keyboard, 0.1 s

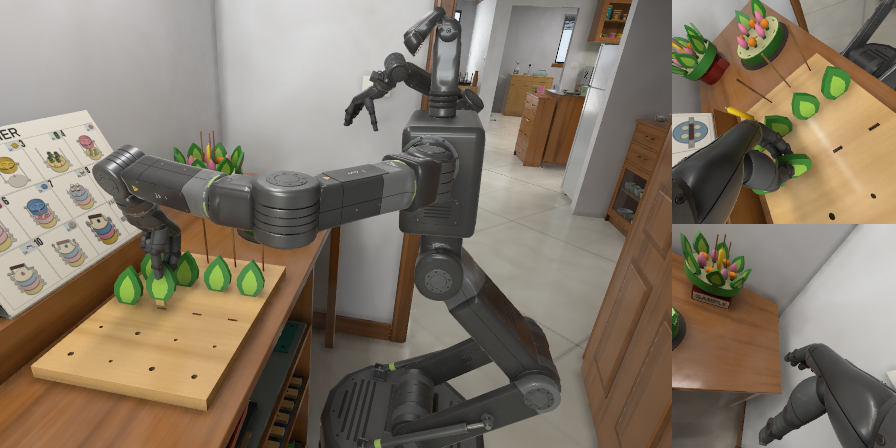R 100 263 1457, 0 100 0, -81 0 58, 96, tips 15 -12 123, 21 106 124, 4 106 125, -13 107 122, -28 104 102. L -320 436 719, -5 96 -27, -17 -28 -95, 4, tips 15 -38 124, 24 -57 125, 6 -56 125, -10 -40 61, -21 -40 55. Base. Camera 536, 2 40 92, 100 -5 0

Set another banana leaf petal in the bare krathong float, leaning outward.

L> d1 r28 w2 q1 x4
